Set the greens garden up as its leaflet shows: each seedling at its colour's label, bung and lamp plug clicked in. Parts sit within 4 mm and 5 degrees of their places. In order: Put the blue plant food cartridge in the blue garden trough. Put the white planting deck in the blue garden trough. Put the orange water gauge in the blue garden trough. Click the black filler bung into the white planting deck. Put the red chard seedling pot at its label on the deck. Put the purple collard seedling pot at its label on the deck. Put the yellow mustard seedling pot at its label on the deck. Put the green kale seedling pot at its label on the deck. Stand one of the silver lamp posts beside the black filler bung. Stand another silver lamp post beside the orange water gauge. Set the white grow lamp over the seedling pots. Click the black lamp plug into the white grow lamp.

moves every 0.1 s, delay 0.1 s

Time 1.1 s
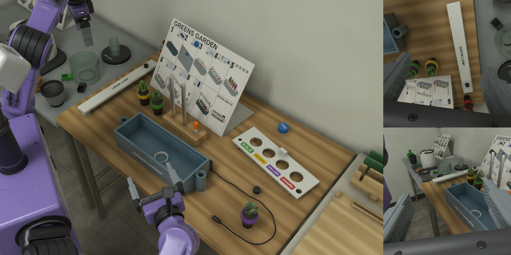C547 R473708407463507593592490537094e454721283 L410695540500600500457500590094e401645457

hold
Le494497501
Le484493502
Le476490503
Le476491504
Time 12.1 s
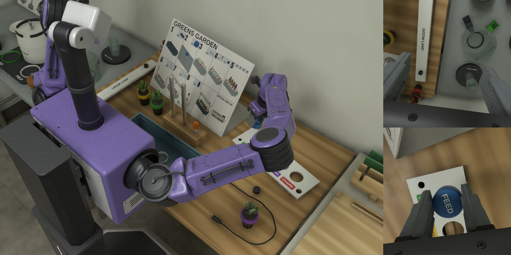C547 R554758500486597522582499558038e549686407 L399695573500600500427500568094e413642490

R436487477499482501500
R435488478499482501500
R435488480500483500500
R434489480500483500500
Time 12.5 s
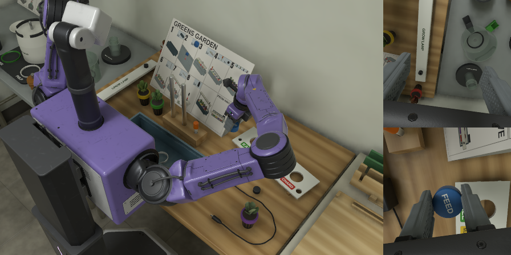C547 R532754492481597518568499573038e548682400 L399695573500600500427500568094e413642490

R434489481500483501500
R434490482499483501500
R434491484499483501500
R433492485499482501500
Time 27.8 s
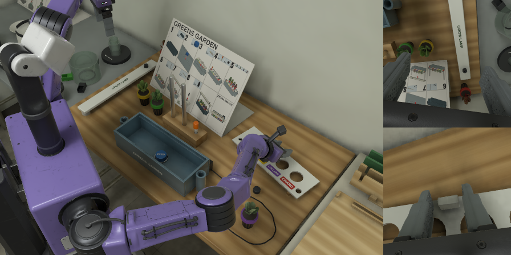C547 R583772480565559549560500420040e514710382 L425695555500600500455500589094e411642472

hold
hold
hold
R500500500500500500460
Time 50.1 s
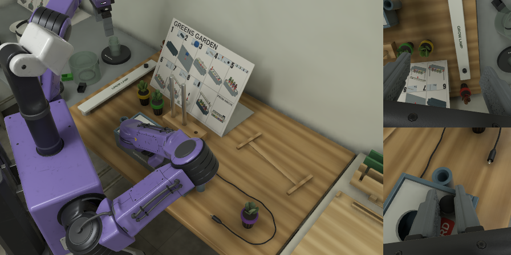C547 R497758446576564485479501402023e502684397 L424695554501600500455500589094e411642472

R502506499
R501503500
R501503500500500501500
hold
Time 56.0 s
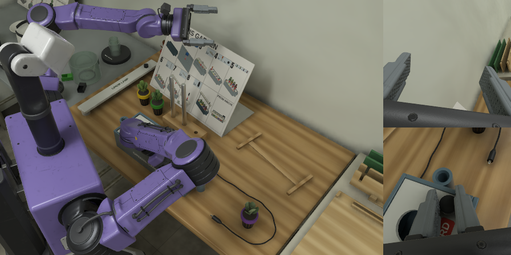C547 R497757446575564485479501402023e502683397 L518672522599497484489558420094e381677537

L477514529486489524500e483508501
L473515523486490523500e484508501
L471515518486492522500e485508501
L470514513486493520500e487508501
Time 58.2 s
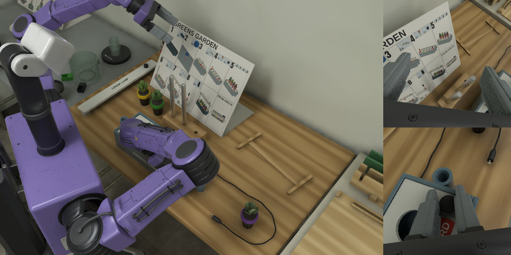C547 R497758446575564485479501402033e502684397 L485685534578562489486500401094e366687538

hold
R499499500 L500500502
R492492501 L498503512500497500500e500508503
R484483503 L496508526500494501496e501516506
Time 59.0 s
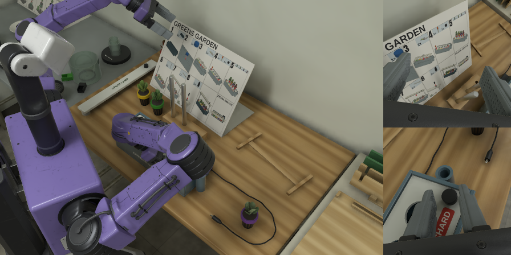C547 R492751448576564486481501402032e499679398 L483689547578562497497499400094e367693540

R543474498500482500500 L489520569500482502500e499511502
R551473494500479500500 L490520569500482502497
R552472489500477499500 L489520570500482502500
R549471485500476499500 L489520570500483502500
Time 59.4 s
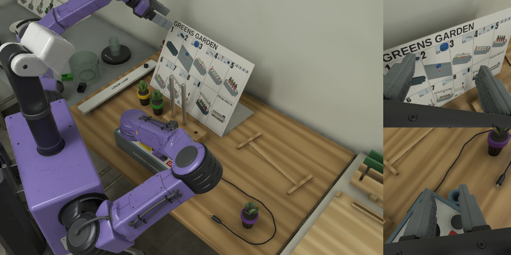C547 R504741448577564501500501400032e504675382 L480696571576564512517499401082e366698541

R544472479500476499500 L488519570500483502500
R540472473500477499500 L488519569501482502495
R536472467501477499500 L488521569501482502500
R532472463501477499500 L488524566501483502500
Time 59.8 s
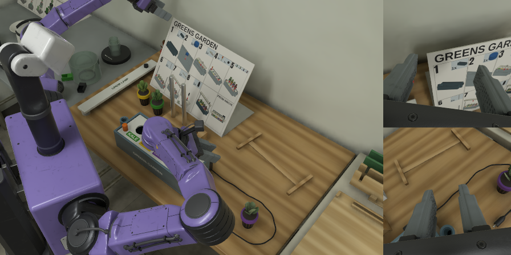C547 R520732441574564523529501404032e508678352 L476703596570566527537499407077e369697542

R527473458501477499500 L490536555501486501500
R522474457501478499500 L492548542501489501500
R516478461501482499500 L496559525
R511483470500487499500 L498565512
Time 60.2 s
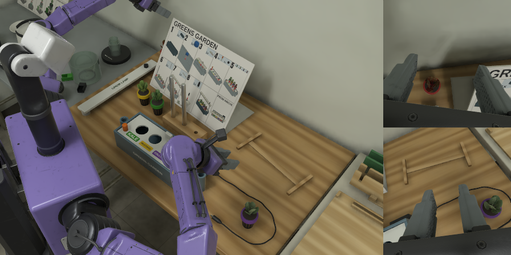C547 R530722428565563543554501416032e499691321 L472715615563567539552500415077e374696543

R506490482500492499500 L499568503
L499566501
R501499498 L500555500
L500542499
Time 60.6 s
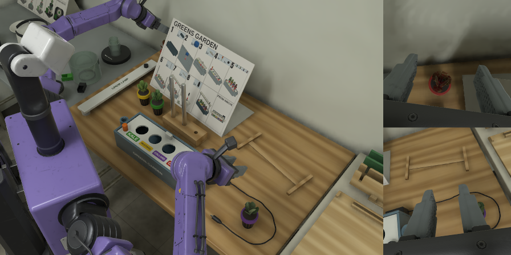C547 R532718420560562551564501423032e492699310 L472737619562567541554501416077e372702543

L500524499
hold
hold
hold
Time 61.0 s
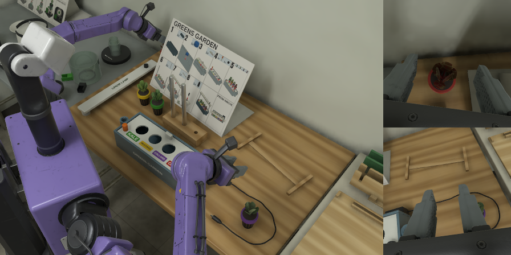C547 R532718420560562551564501423032e492699310 L472748619562567541554500416077e372704544

L501510501500499500500
L503520502500499499500
L504531502
L505536503500500499497
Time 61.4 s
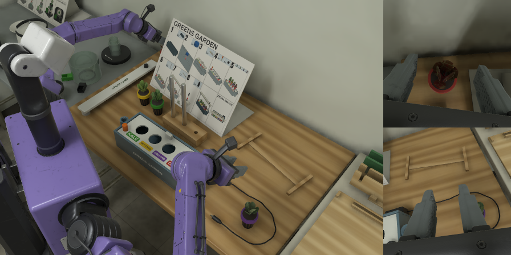C547 R532718420560562551564501423032e492699310 L472751619562567541555500416077e373704544

L505535503
L504529503500500500497
L503522502500500500497
L502515501500500500497
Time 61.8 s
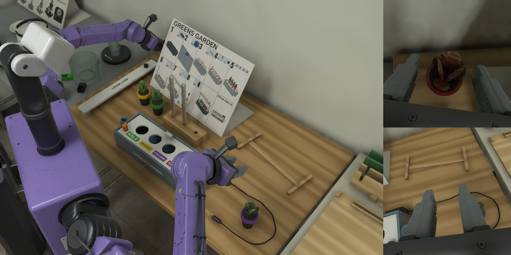C547 R532718420560562551564501423032e492699310 L474763620563566541555500416073e377706545

L501509500500500500497
L500504500500500500497
L500500500500500500497
L500499500500500500497
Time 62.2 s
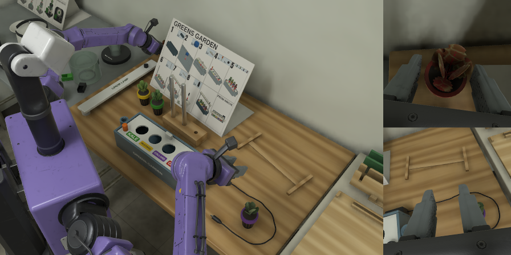C547 R532718420560562551564501423032e492699310 L474767620563566541555500416067e379707545

L500499500500500500497
L500500500500500500497
L500500500500500500497
L500500500500500500497
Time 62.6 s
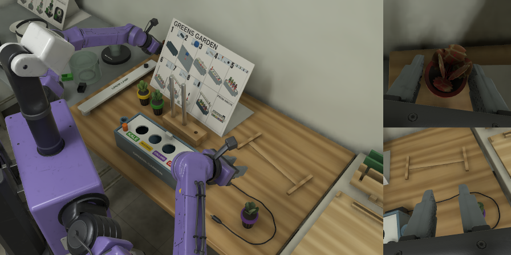C547 R532718420560562551564501423032e492699310 L474767620563566541555500416061e379706545

L500500500500500500497
L500500500500500500497
L500500500500500500497
L500500500500500500497
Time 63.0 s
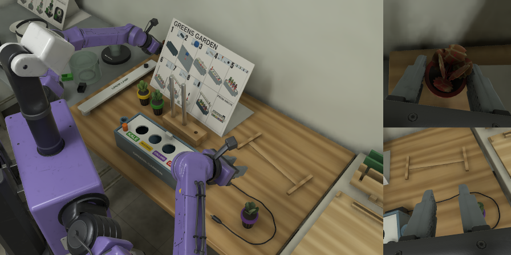C547 R532718420560562551564501423032e492699310 L474767620563566541555500416055e379707545

L500500500500500500497
hold
L500500500500500500497
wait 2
L500487500
L500473500
L500454500500500500497
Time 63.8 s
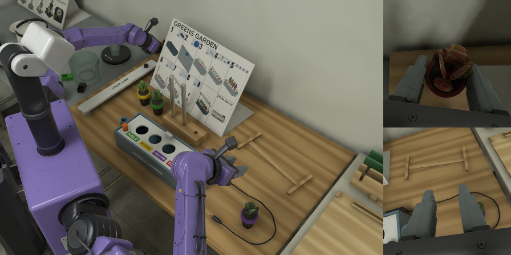C547 R532718420560562551564501423032e492699310 L474765620562567541555500416053e379706545

L500442499
L500434499
L500432500
L500431501
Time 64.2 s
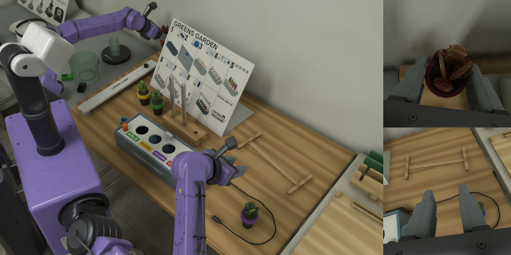C547 R532718420560562551564501423032e492699310 L474746620562567541555500416053e376703544

L500431500
L501430497
L500431492500502500500
L500435480500505500500
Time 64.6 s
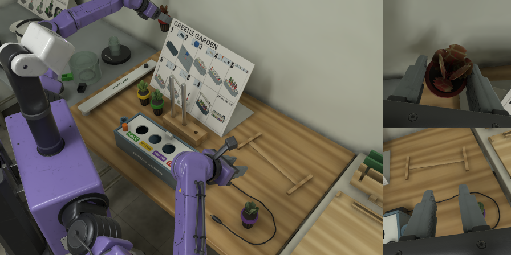C547 R532718420560562551564501423032e492699310 L474722620563567541555500416053e376697543

L498443467500509500500
L498457451500513500500
L497471439500517500500
L496485431500519500500
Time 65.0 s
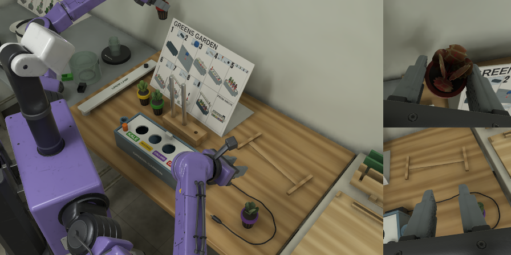C547 R532718420560562551564501423032e492699310 L473703608567567534545500411053e374693542

L496494428500520500500
L496499427499520500500
L496501426499521500500
L496501425499521500500
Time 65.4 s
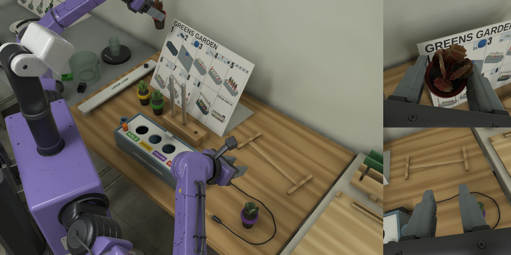C547 R532718420560562551564501423032e492699310 L472700583573566518524500403053e365700541

L496501425499521500500
L498501425499521500500
L501501425499521500500
L504501425499521500500
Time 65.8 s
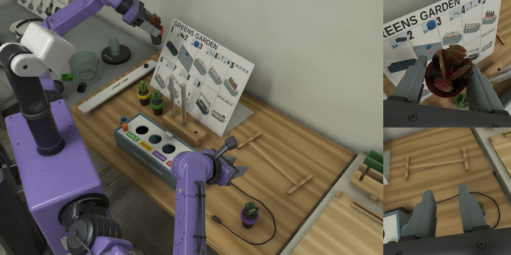C547 R532718420560562551564501423032e492699310 L471700558575566500499500400053e360707540

L506501425499521500500
L508501426500521500500
L511501426500521500500
L514501427499521500500
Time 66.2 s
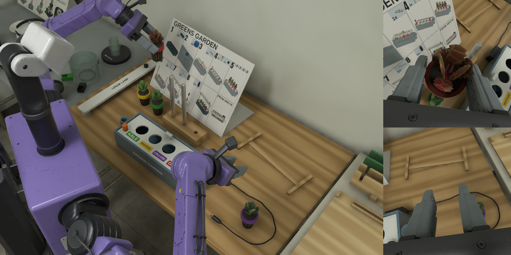C547 R532718420560562551564501423032e492699310 L473700532573566482475500403053e360706540

L517501427499521500500e518474503
L519501429499521500500
L521501429499521500500
L522501430499521500500
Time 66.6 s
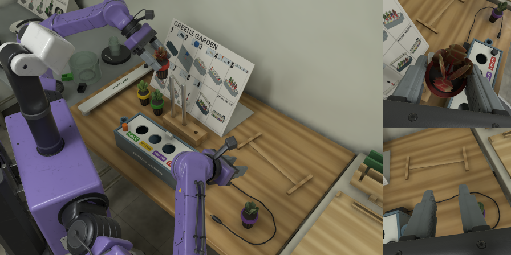C547 R532718420560562551564501423032e492699310 L479700508566567465453500412053e366698541

L523501430499520500500
L523502430499520500500
L522504431499520500500
L521512433499520499500
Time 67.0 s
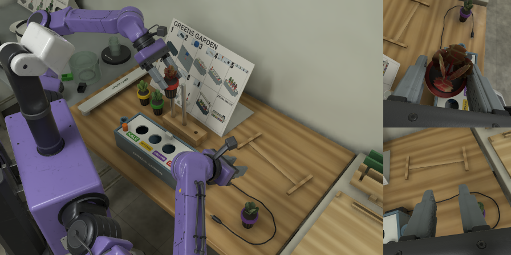C547 R532718420560562551564501423032e492699310 L487700484555567451433500426053e378685540

L520523438498518499500
L516539449498515499500
L512552462498511500500
L507563477499507500500
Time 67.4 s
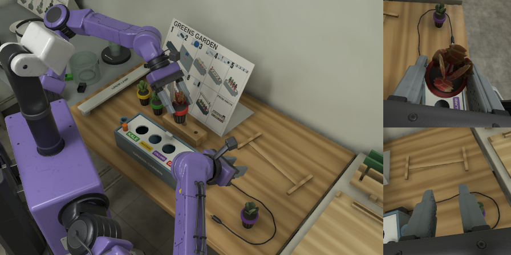C547 R532718420560562551564501423032e492699310 L493709464544567440419500441053e395679538

L503567488
L500569495
L499565498e510517504
L499553500e509515503
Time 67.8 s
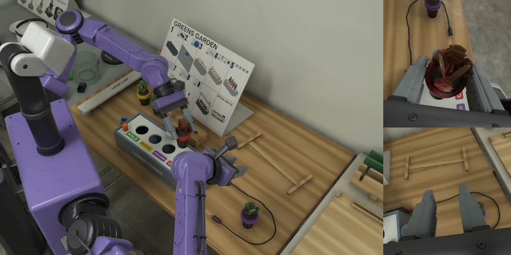C547 R532718420560562551564501423032e492699310 L495732459541567438417500445053e402684539

L499539500e507510502
L499523500e504506501
hold
hold
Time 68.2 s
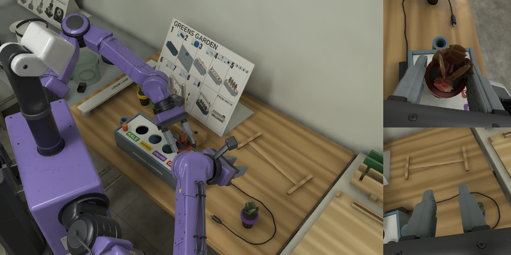C547 R532718420560562551564501423032e492699310 L494745459541567438417500445053e405688540

hold
hold
L500505500
L500510500500501499500
L500518500
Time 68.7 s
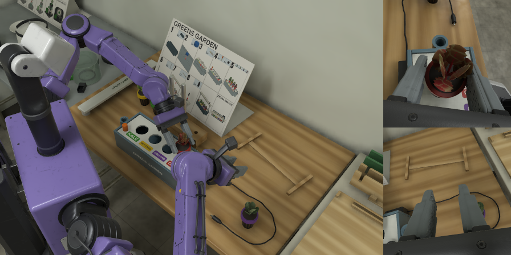C547 R532718420560562551564501423032e492699310 L494746459541567438417500445053e405688540

L500522500
L499525500
L500524500
L500520500
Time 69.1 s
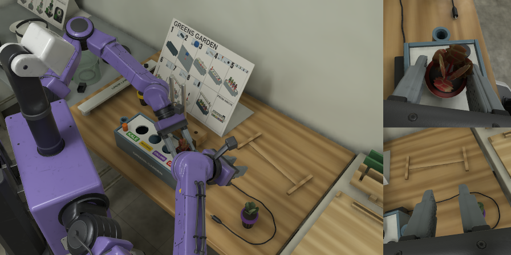C547 R532718420560562551564501423032e492699310 L494754459541566437416500446053e407691540

L500514500
hold
hold
L499501500
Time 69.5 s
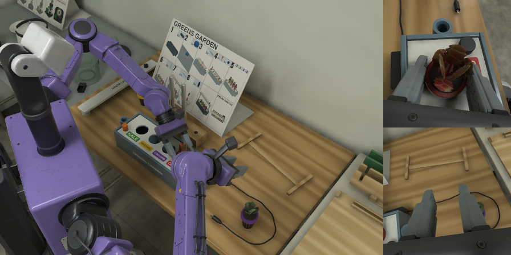C547 R532718420560562551564501423032e492699310 L494758459541566437416500445053e408693540

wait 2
R504498490500499500500 L499501500500500500508
R508495478500498500500 L499500501
R514492462500497500500 L494496508
R518489451500496500500 L489492516
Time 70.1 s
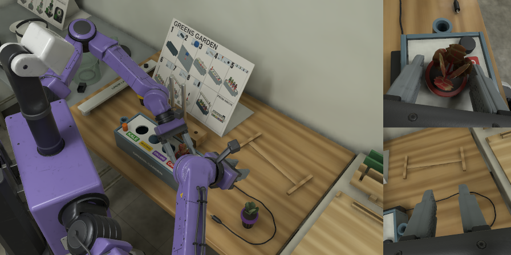C547 R534717415559562552565501424032e489701307 L494758459541566437416500445061e408693540

R521487444500495500500 L485487524
R521486441500494500500 L483484526
R521486440500494500500 L486480521
R522487440500495500500 L491475514
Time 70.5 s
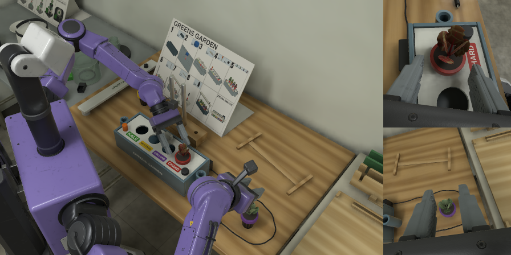C547 R541712396556562555570501428032e477713299 L489754467542566437416501445061e398695543

R522488441499495499500 L498464506500500501500
R521488444499495499500 L504456500500499501503
R517490454 L514457489500497501500e512476492
R512492466500497500500 L524466477500496500504
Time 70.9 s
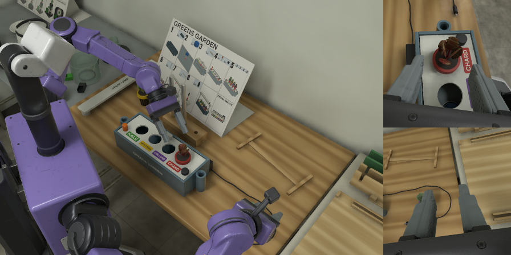C547 R549708376553562559574500433032e469720296 L488741469542566438417500445061e392693543

R507496480 L535482465500495500500
L542496458500494500506
L544507454500494500500
L545511453500494500500
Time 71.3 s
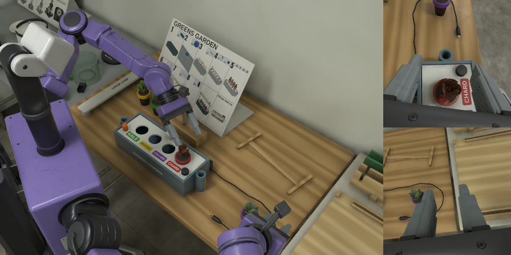C547 R551707369551562560576501435032e468722295 L500735458545567441420500440067e405684538

L544513453501494500500e558479458
L544513453500494500504e555481453
L545514453500494499500
L545514453500494499500
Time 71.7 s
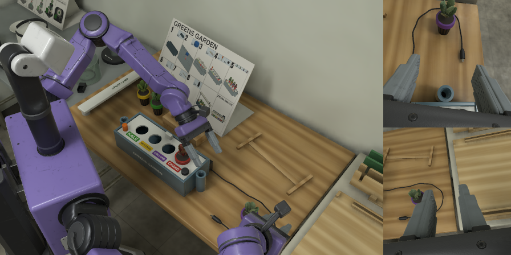C547 R551707369551562560576500434032e468722295 L516740441548568444424499434071e426677525

L545514453501494499500
L544514453501494500504
L543513454500494500500
L541512457500494500500
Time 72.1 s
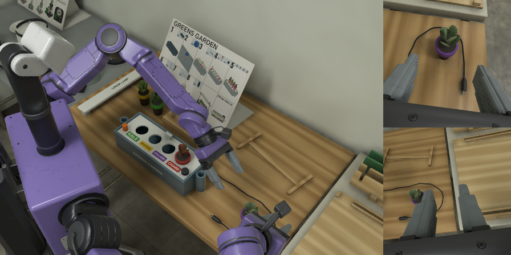C547 R551707369551562560575500434032e468721295 L531745425551568448429500430075e442675506

L534510464500495499500
L525508473500496499500e516510464
L515505485e509506478
L507502494
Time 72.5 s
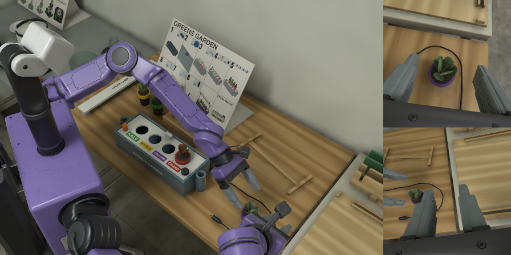C547 R551707369551562560575500434032e468722295 L542748412554568451433500426075e451680490

hold
hold
hold
L502510500
L504521499
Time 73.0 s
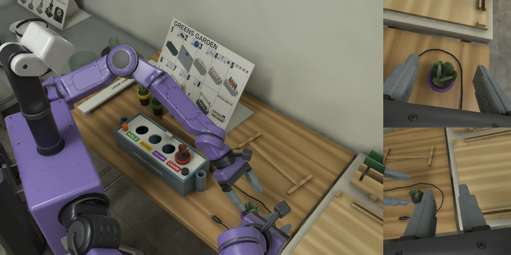C547 R551707369551562560576500434032e468722295 L543748412555568451433500425075e452681488

L505532497
L505537496500500500497
L504535496
L503530497500500499497
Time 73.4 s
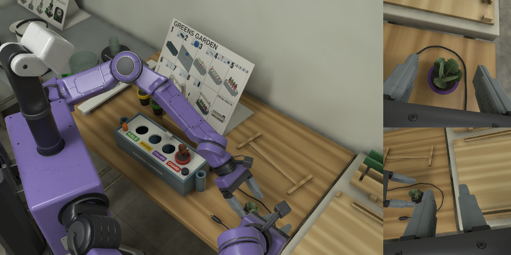C547 R551707369551562560576500434032e468722295 L545757411554568451433500425073e455686486

L503523498
L502516498500500500497
L501509499500500500500
L500504500500500500497
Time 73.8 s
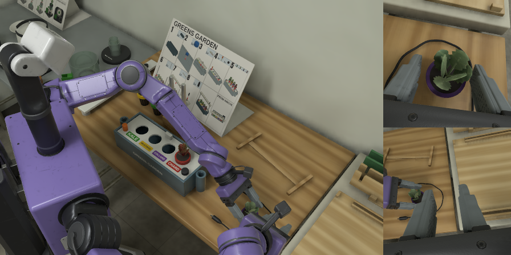C547 R551707369551562560576500434032e468722295 L546766410555568451433500425067e457692483

hold
L499500500500500500497
hold
L500500500500500500497
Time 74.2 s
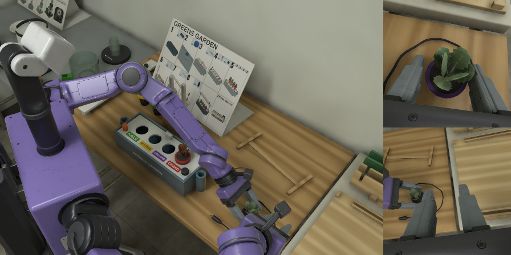C547 R551707369551562560576500434032e468722295 L546767410555568451433500425061e457692483

hold
L500500500500500500497
hold
L500499500500500500497
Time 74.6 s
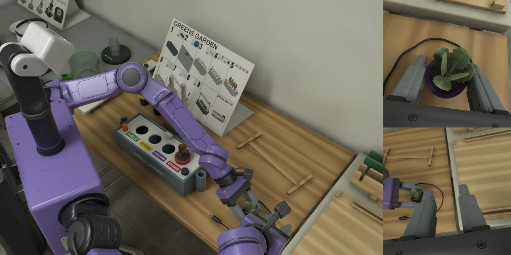C547 R551707369551562560576500434032e468722295 L546768410555568451433500425055e457692483

hold
L500499500500500500497
L500500501
L500500501500500500497
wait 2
L499488501
L497476503
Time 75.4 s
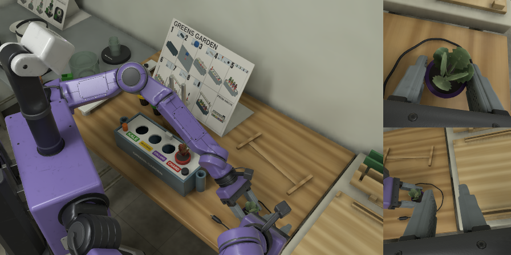C547 R551707369551562560576500434032e468722295 L546767410555568451433500425053e457693483

L489465511500501500500e488473515
L479462519500503500500
L469462529500504500500
L462464535500505500500
